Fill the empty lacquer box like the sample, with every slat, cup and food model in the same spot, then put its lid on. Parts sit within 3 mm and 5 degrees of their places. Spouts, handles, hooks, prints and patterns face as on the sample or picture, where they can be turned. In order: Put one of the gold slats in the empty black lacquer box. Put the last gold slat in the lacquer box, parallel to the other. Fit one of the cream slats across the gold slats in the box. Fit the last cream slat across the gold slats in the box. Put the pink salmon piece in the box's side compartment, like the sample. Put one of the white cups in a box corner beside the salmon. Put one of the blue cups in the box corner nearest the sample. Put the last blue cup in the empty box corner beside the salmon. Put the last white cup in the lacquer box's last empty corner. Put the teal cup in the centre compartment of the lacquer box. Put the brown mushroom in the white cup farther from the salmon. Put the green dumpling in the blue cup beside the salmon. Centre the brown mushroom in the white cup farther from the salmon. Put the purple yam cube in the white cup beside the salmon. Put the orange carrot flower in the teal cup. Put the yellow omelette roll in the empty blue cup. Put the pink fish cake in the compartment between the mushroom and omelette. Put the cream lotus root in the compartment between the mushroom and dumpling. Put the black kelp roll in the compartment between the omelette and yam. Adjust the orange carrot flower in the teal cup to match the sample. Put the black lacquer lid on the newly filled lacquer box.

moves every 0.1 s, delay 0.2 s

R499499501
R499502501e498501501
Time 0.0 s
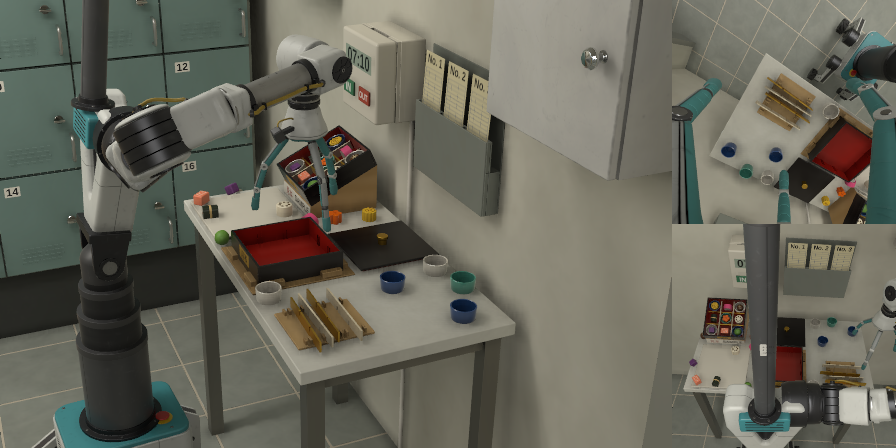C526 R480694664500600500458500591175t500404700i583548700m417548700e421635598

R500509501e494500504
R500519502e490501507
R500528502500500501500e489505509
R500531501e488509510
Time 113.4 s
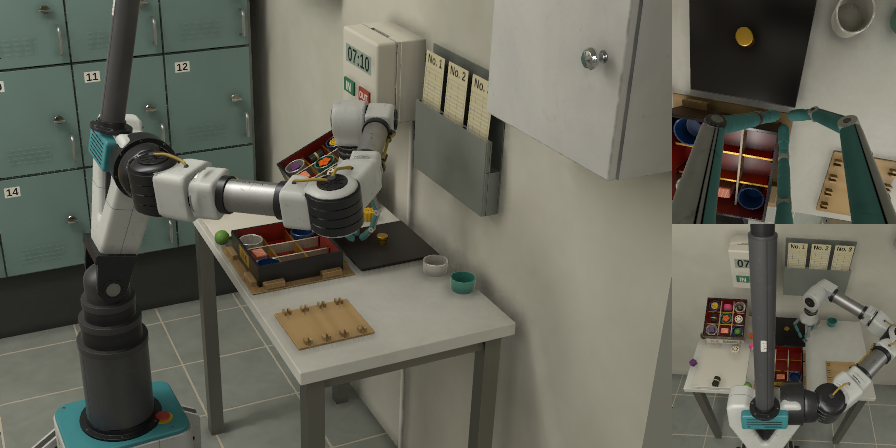C526 R509745739507599509491510401013t500487699i511507699m489506700e492684645

R522498501505543503500
R522497502505543503500
R523497502505543503500
R523498502505542503500
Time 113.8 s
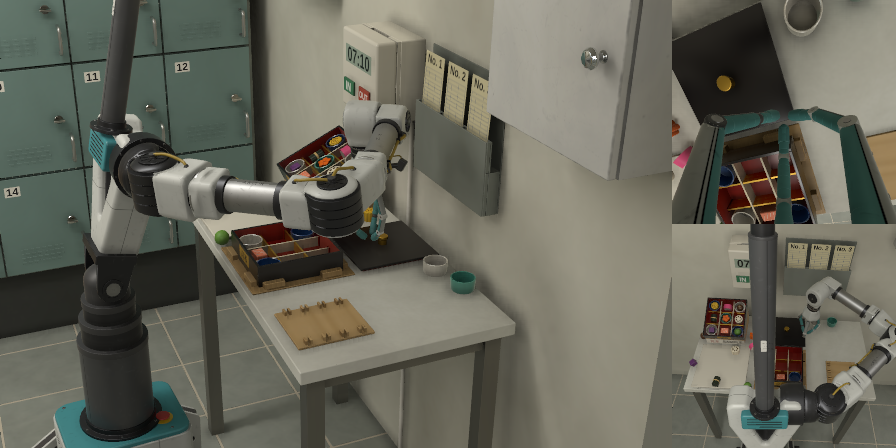C526 R517745740508599511447514417013t500487699i511507699m489506700e492684645

R523498502505542504500
R522498502506542504500
R522497501506543504500
R522498501506543504500e501499502
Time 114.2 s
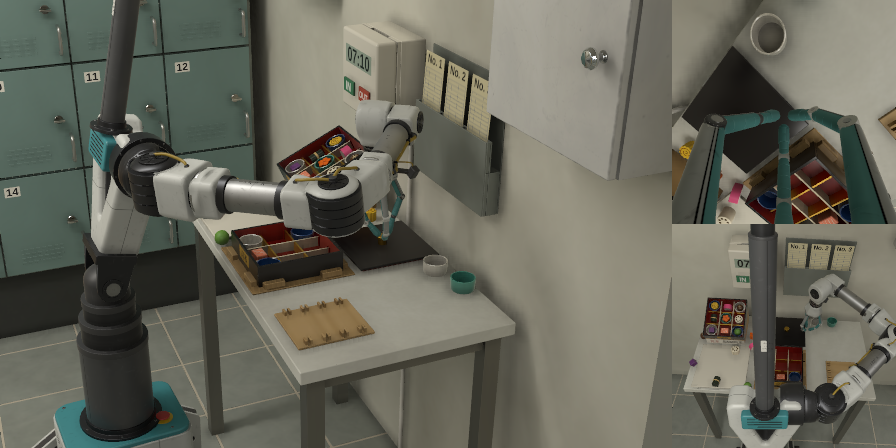C526 R525745740509599512414514451013t500487699i511507699m489506700e493684647

R523498501506543504500
R523499502506542504500
R523498502506542504500
R523499501506542505500
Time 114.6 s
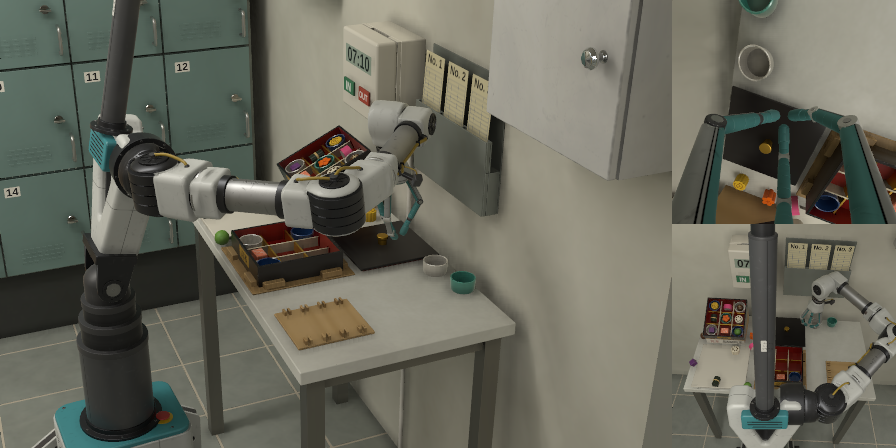C526 R532745741510598514401512490013t500487699i511507699m489506700e493684647

R524500502506542505500
R528503502506540505500
R530506503506536504500
R525511502504526503500
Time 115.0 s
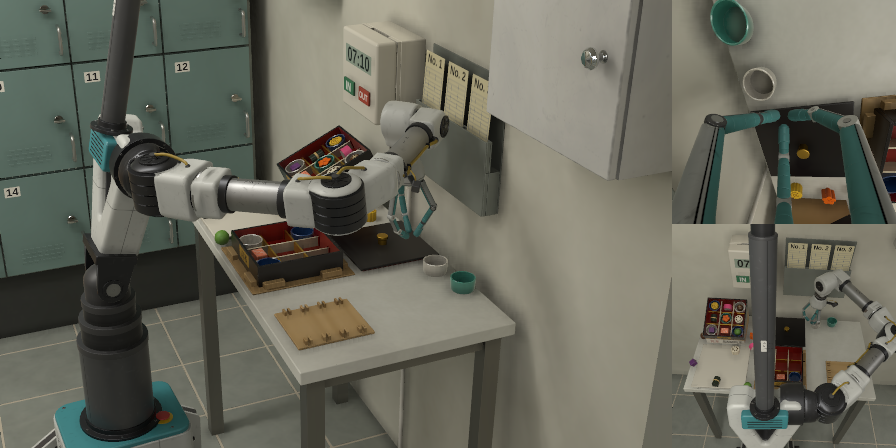C526 R540745741512598515407505536013t500487699i511507699m489506700e494684649

R517514501503516502500
R508511501
hold
hold
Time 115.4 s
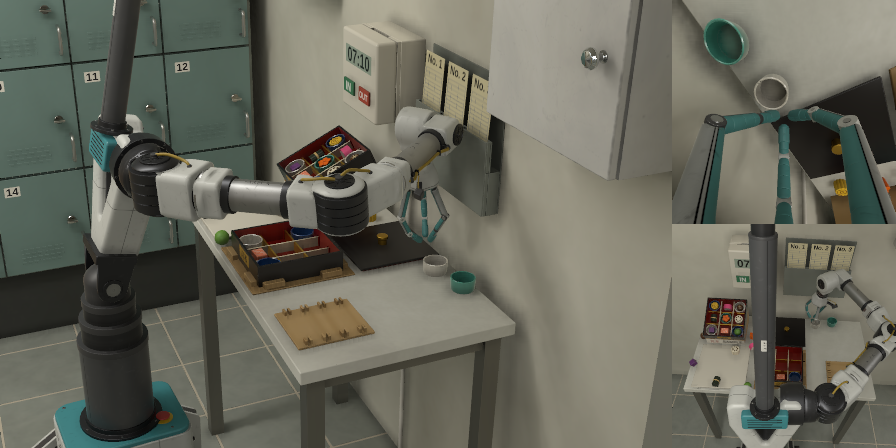C526 R548749741512598516421500561013t500487699i511507699m489506700e495686652

hold
hold
R498503500t500496500i504502500m496503500
R498507500
R497512500499500499500m497502500
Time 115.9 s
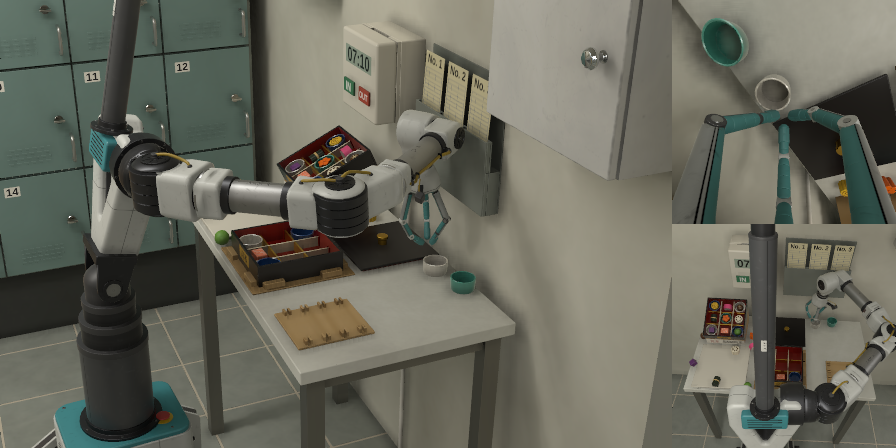C526 R548750742513598517422499562015t500486699i512507699m488507700e495687652

R497514500
R497516500
R498516500
R498517500
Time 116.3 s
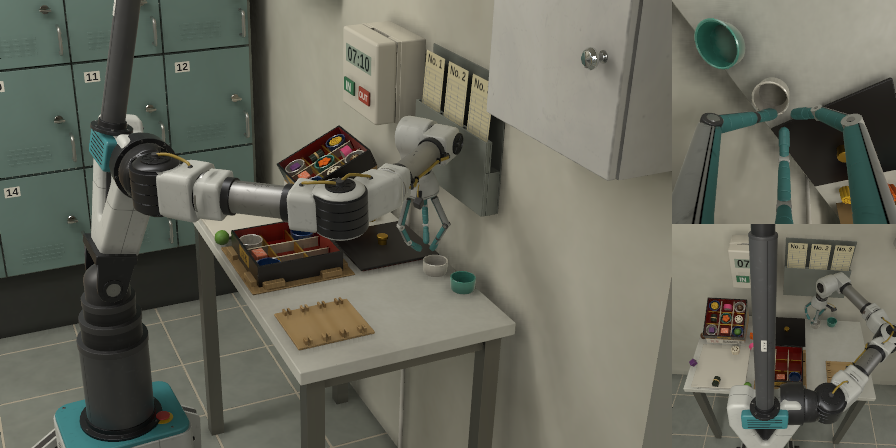C526 R548754741513598516421501562021t500483699i515509699m485509700e495689651

R498516500e500505500
R499514500
R499510500
R499506501
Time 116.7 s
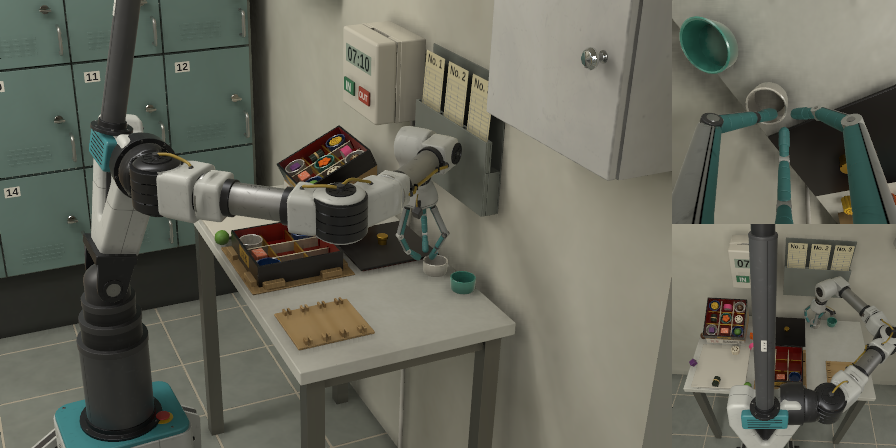C526 R548759741513598516422500562021t500483699i515509699m485509700e495691651

hold
hold
hold
hold
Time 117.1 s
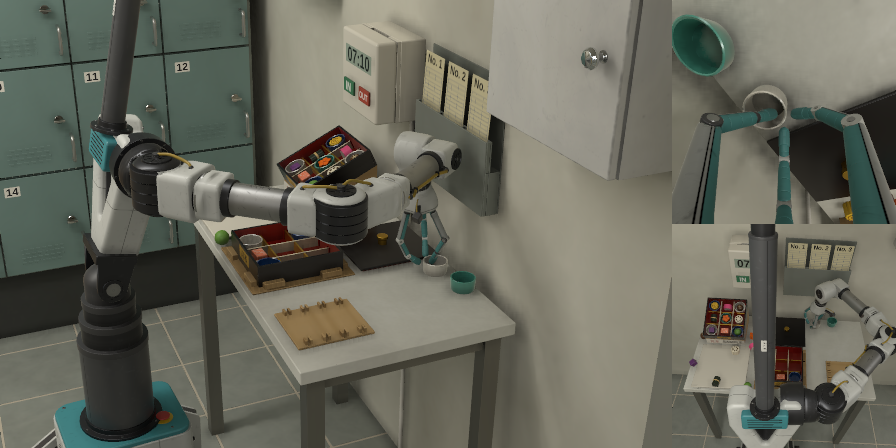C526 R548762741513598516422501562021t500483699i515509699m485509700e495691651

Rt500505500i496498500m504497500
hold
Rt500505500m505497500
Rt500505500i496498500m505498500
Rt500505500m505498500
Rt500505500i497498500m505497500
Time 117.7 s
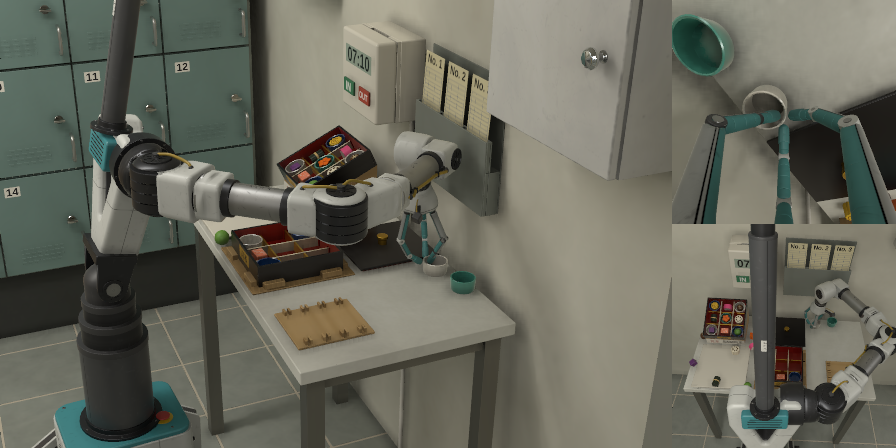C526 R548762741513598516422501562012t500488699i511507699m489506700e495691651

Rt500499500i497498501m500499500
Ri496498500
Rt500499500i495497500
Rt500502499i498499499m503498499
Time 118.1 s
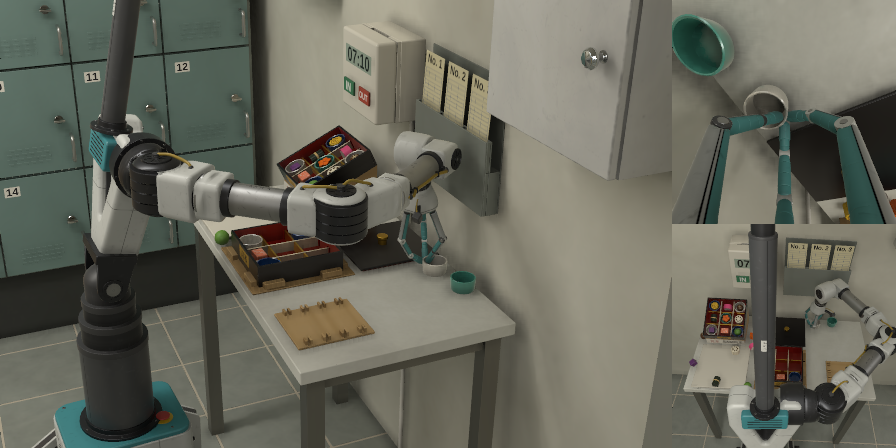C526 R548762741513598516422501562005t500491700i508505700m493505700e495691651

Rt500511496i490494495m513493495
Rt500518493i481488490m522487490
Rt500522490i475485486m527484485
Rt500521491m525484486
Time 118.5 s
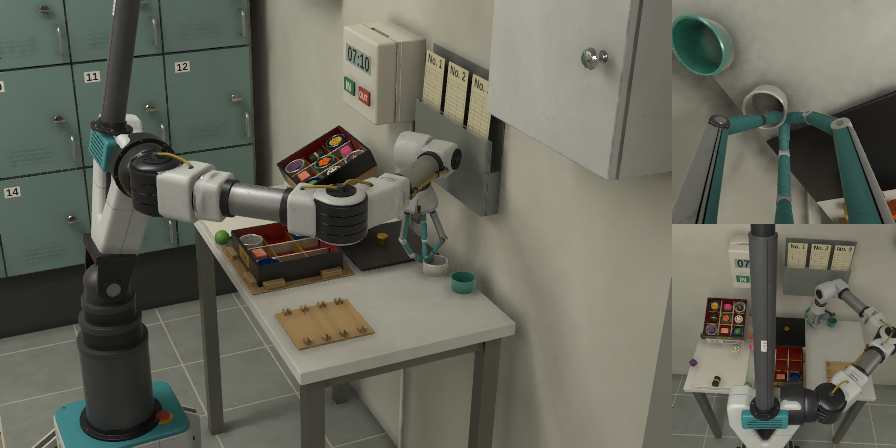C526 R548762741513598516422501562001t500491699i504503699m494504700e495691651

R499496500
R499491500
R494482500500499500500
R486472501
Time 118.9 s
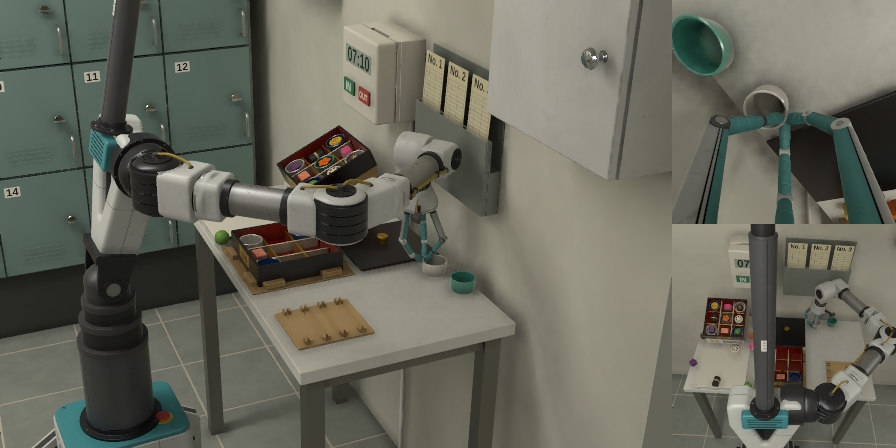C526 R548762741513598516422500562000t500493698i504503698m496504699e495691651

R473466501500498500500
R457467502500496500500
R444471502500494500500
R435477502499492500500
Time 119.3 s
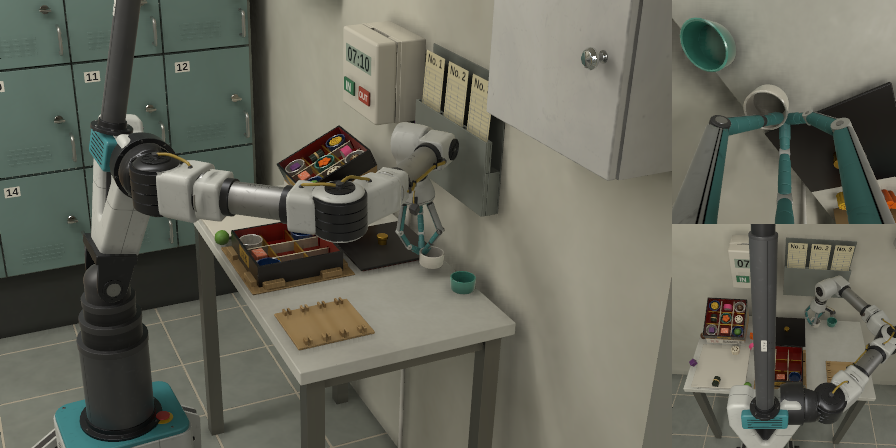C526 R544755741513598516421500561000t500493698i503503698m496504699e494689650

R432481502499491500500
R431484502499491500500e494493488
R430485503500491501500e494492488
R430486502500492501500
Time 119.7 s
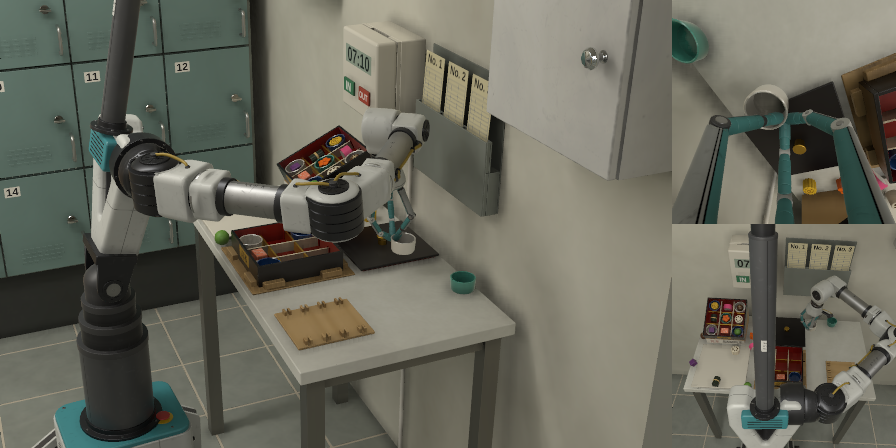C526 R523747742512598517416501554000t500493698i503503698m496504699e492685644

R430487503500492501500
R430488503500492501500
R433493502500492501500
R438499502500493501500
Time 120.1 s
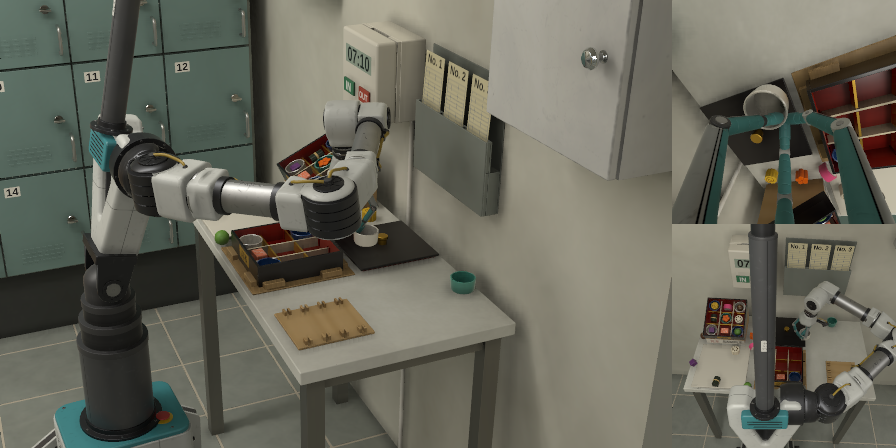C526 R504743743511598518412501547000t500493698i503503698m496504699e491683642

R452506501
R469512501
R485512501
hold
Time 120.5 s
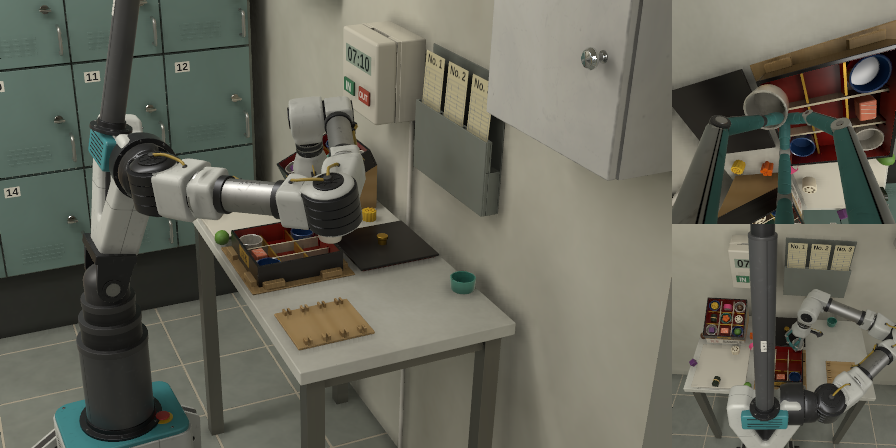C526 R484742744509598519408501540000t500493698i503503698m496504699e491682643

hold
hold
hold
R500503501
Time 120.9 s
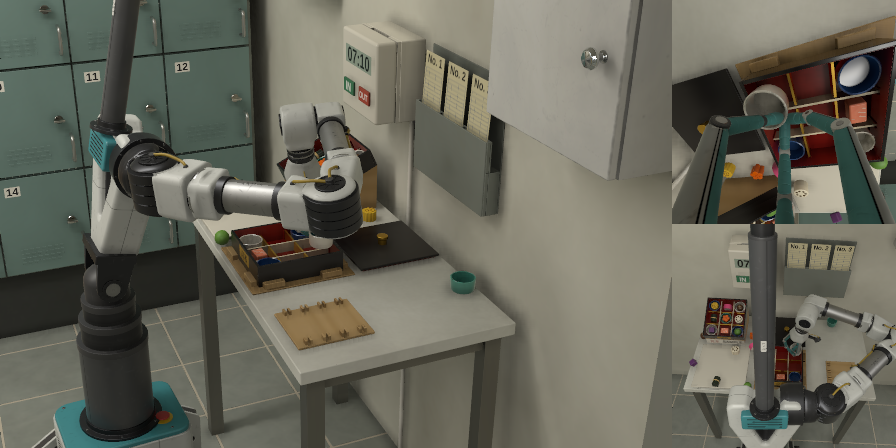C526 R481746744508598519408500540000t500493698i503503698m496504699e492684644

R500508502499500499500
R500516502e500504500
R500523502
R499526501
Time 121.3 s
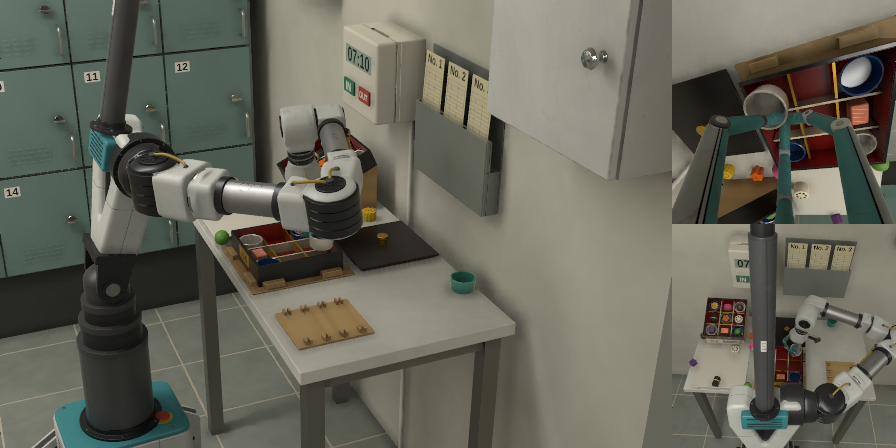C526 R481748744509598519408501540000t500493698i503503698m496504699e492685645

R499526501
R499520500
R498514500
hold
